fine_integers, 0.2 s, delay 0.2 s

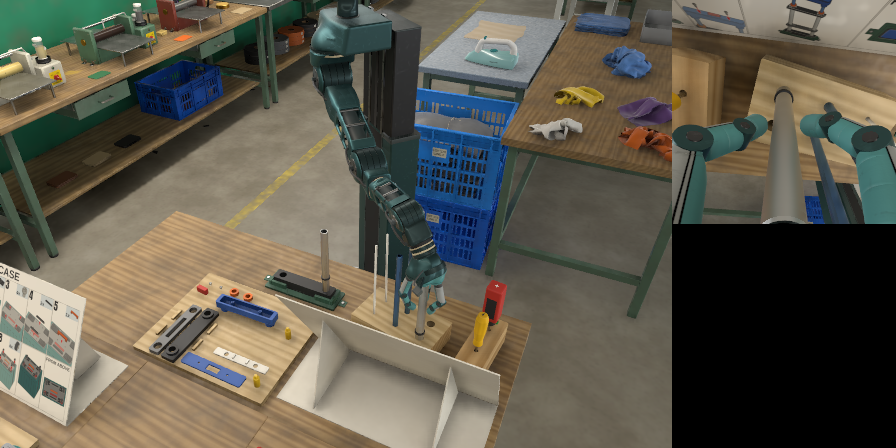R 115 644 184, 0 0 -100, 28 -96 0, 33, tips 0 -25 153, 22 12 153, -21 12 152. Base. Camera 703 1496 1166, -31 -75 -59, -92 40 -2
11525,64384,18369,31069,4418,-27,3312,0,-2505,15291,2155,1244,15257,-2135,1233,15238,0,0,0

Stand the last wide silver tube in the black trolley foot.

11525,64387,15747,31104,4417,-16,3320,0,-2561,15295,2185,1275,15260,-2146,1197,15242,7,0,-5
